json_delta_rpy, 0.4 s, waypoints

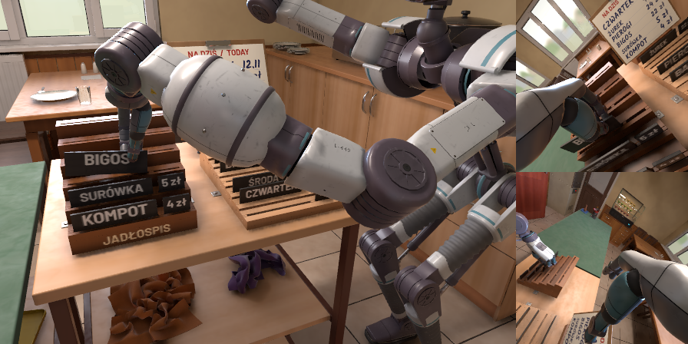R 723 -221 511, 0 0 -100, 100 0 0, 119, tips 21 -14 152, 30 130 154, 6 130 155. L 916 49 159, 16 -11 -98, -9 99 -13, 0, tips 22 -48 153, 34 -67 154, 9 -68 154. Base. Camera 889 829 454, -28 -86 -42, -95 30 1

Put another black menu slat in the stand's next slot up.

{"right": {"position": {"x": -0.1, "y": 0.0, "z": 0.0}, "thumb": {"thumb_x": 0.0, "thumb_y": 0.1, "thumb_z": 0.0}}, "left": {"position": {"x": -0.5, "y": -0.9, "z": -9.5}, "rotation": {"roll": -0.5, "pitch": 2.7, "yaw": 0.0}, "thumb": {"thumb_x": 1.9, "thumb_y": -21.0, "thumb_z": -7.9}, "index": {"index_x": -2.3, "index_y": 10.1, "index_z": -3.9}, "middle": {"middle_x": -1.1, "middle_y": 10.8, "middle_z": -5.1}}}
